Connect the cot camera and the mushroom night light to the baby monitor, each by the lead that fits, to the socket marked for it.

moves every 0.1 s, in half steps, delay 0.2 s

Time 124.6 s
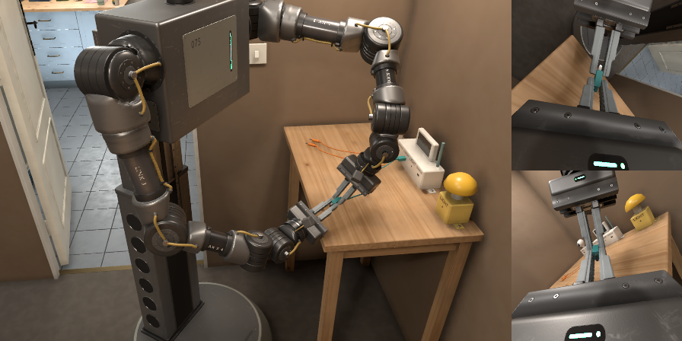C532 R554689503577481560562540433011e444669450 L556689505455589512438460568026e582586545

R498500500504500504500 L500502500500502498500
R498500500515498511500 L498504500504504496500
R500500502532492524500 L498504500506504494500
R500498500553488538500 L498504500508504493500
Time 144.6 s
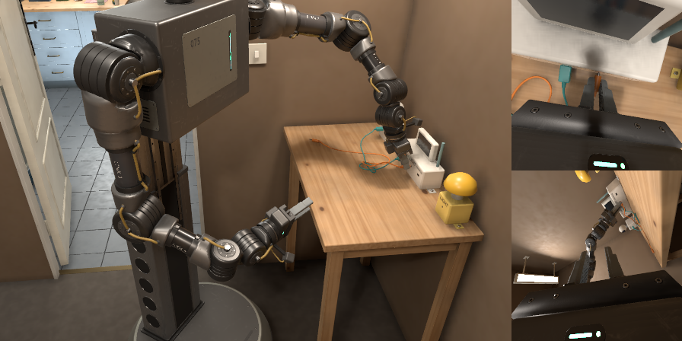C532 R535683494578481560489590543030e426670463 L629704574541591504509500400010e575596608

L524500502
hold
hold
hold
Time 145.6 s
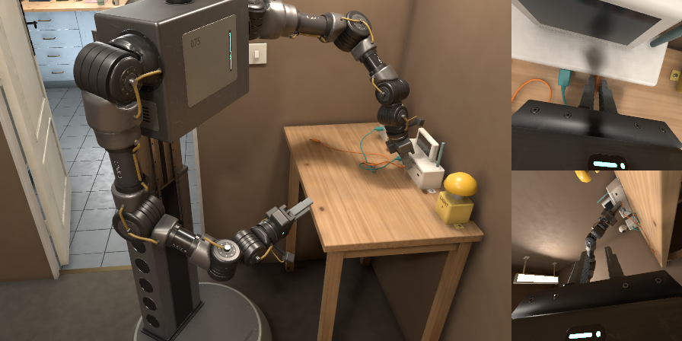C532 R535683494578481560488590543030e426670463 L631704575541591504509500400010e575596607

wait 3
L498500498
hold
L496500498
hold
hold
L496500500500500500518
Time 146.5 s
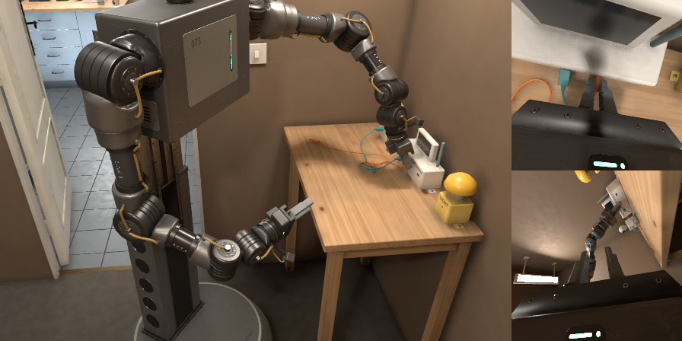C532 R535683494578482560488590543030e426670463 L631704575542591504509500400010e575596608

hold
hold
hold
hold
hold
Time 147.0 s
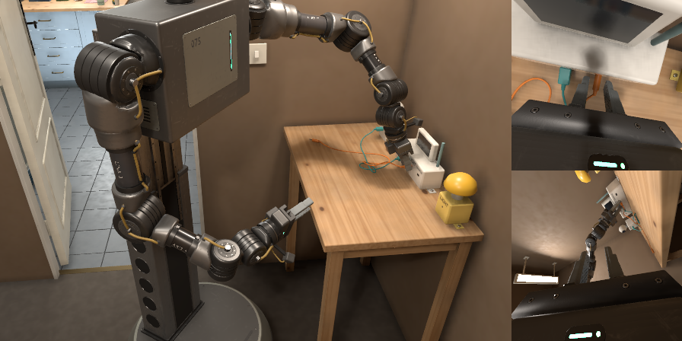C532 R535683494578481560488590543030e426670463 L630704575542591504509500400028e575596608

L496494498
L488482499
L474464500498498502500
L456448503496494502500
L443448518492478507500e485460543
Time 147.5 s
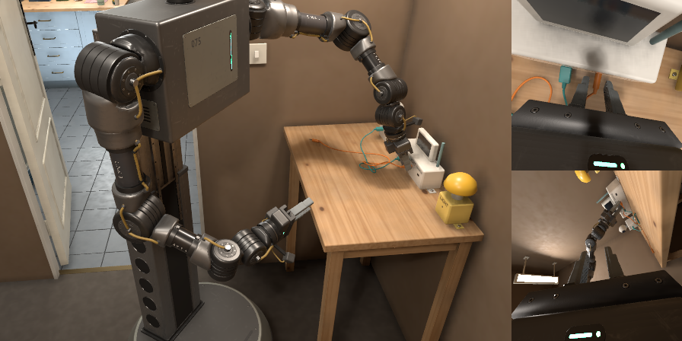C532 R535683494578481560488590543030e426670463 L628701575542591504509500400028e574594610

L434462537487454513500e481470543
L432482555481432519500
L430498567479420521500
L431504575482414523500
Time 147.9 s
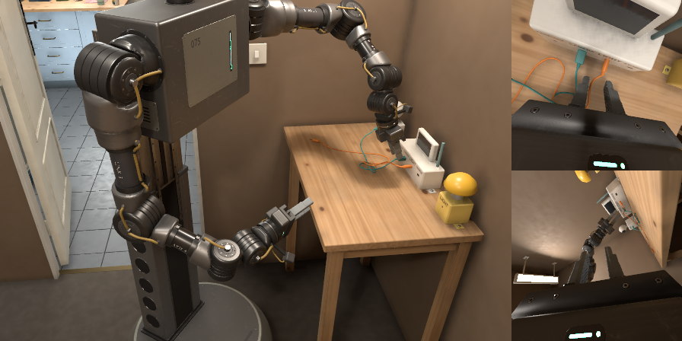C532 R535683494578481560488590543030e426670463 L617692579535593506531494405028e570588620

L431504577488410523500
L429502575491408521500
L429502573495408518500
L429504573499408518500e478492528
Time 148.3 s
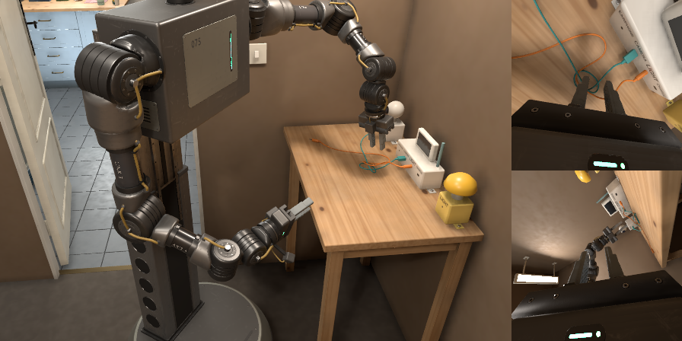C532 R535683494578481560488590543030e426670463 L603693594516598510580493441028e564587628

L431502573505408518500
L431502573509408517500
L431500573513408515500
L429502575519410513500
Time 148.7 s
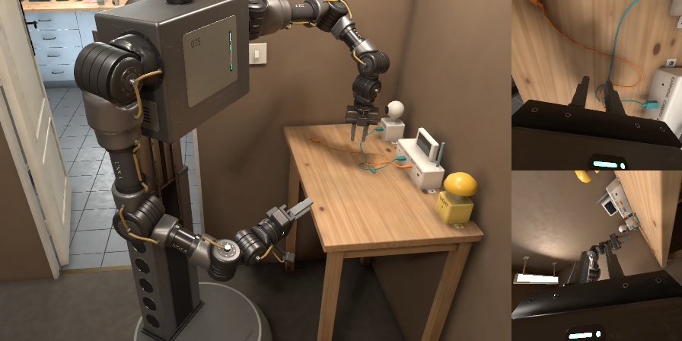C532 R535683494578481560488590543030e426670463 L588693609496599514600504501028e559586634

L427506579523412512500
L425516579525420512500
L423524581525426510500
L433526571523442508500
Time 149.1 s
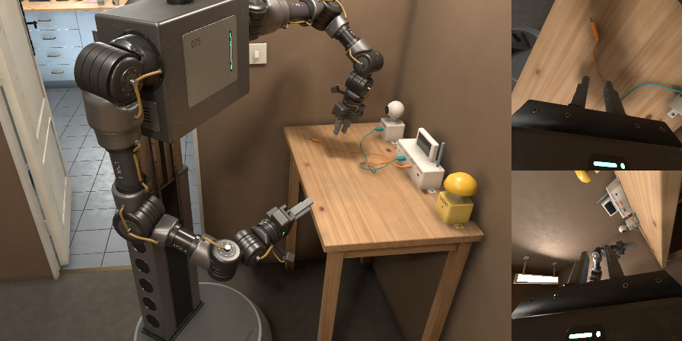C532 R535683494578481560488590543030e426670463 L574694624476595518579508561028e554587638

L452520553516460505500
L474512528510478503500
L489504511504490502500
hold
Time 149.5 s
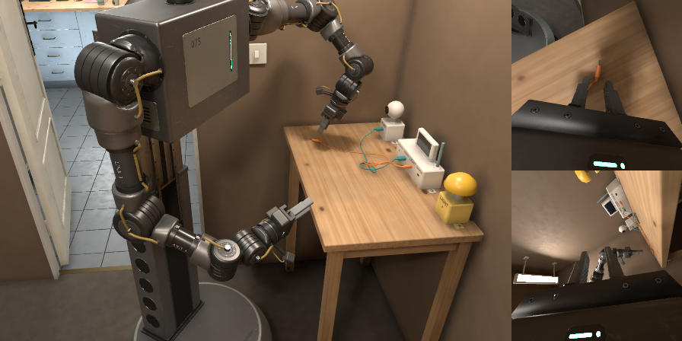C532 R535683494578482560488590543030e426670463 L561699637464591520551501586028e552588640

hold
L500500500
hold
hold
L498508500
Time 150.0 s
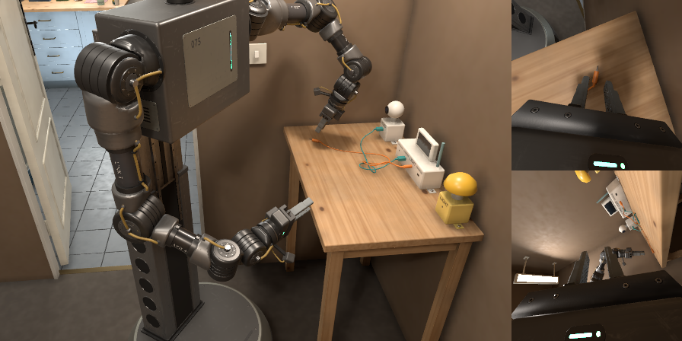C532 R535683494578481560488590543030e426670463 L561699638463591520549501587028e552588640

L496522502
L492540505502500498500
L490552507e515520481
L490550505
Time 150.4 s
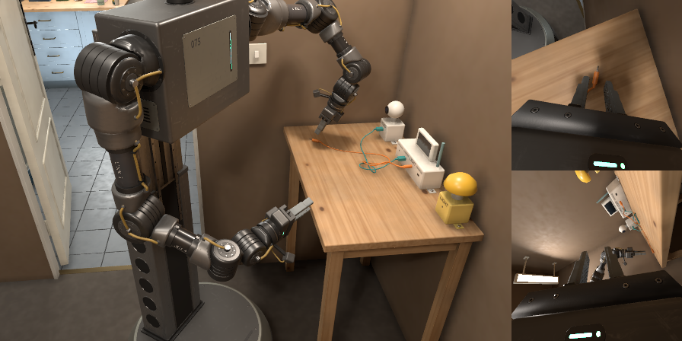C532 R535683494578481560488590543030e426670463 L560703638464591520549500587028e553591638

L494540502
L494526500
L498514500
hold
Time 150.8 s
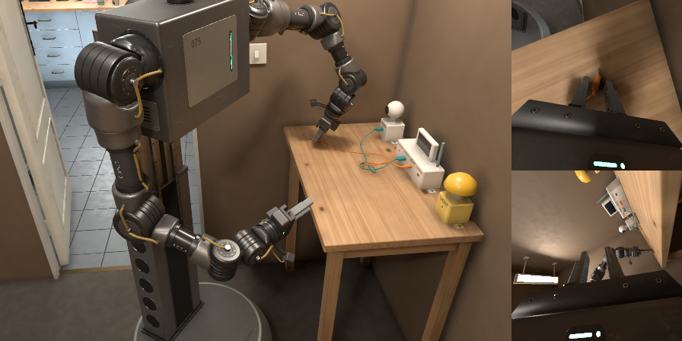C532 R535683494578482560488590543030e426670463 L558712639464591521549500587028e556595635

hold
hold
L500502500500500500472
hold
hold
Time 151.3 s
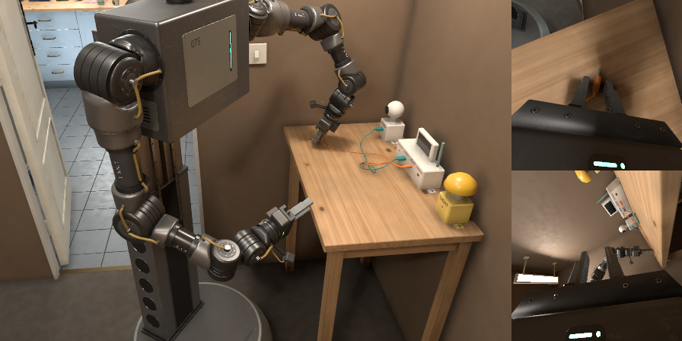C532 R535683494578481560488590543030e426670463 L558712639464591521549500587028e556595635

hold
hold
hold
hold
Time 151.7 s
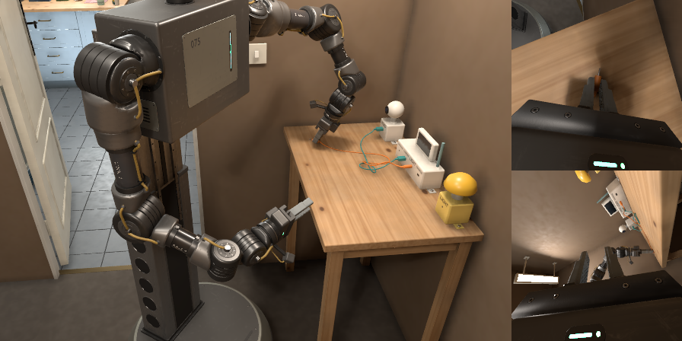C532 R535683494578481560488590543030e426670463 L558712639464591521549500587010e556595635

hold
L500488502
L500470502
L500440500
L502416496498502500500
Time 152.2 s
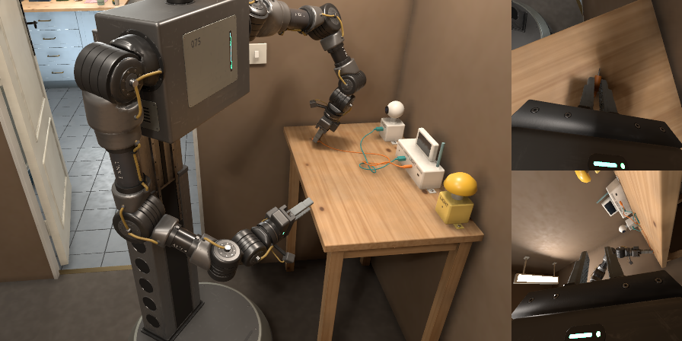C532 R535683494578482560488590543030e426670463 L558710639464591521549500587010e555593636

L509416479494512498500
L517434457490526499500
L533464426484546497500
L547488401478562494500
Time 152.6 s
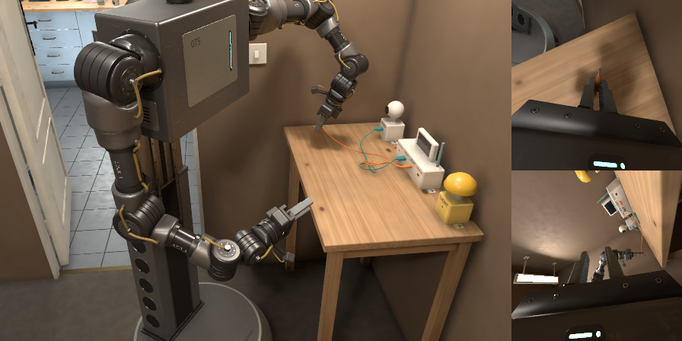C532 R535683494578481560489590543030e426670463 L560695635467592520556502583010e550585642

L554502386475570492500
L554504382477572492500
L552506384481574489500e547510453
L554506384485576489500
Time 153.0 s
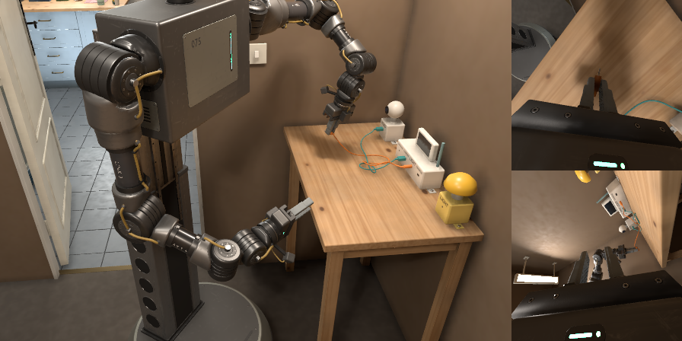C532 R535683494578481560488590543030e426670463 L570694614481597518587509548010e556587637

L556504384487576487500
L554504382489576487500
L554504384493576486500
L552504384497574486500
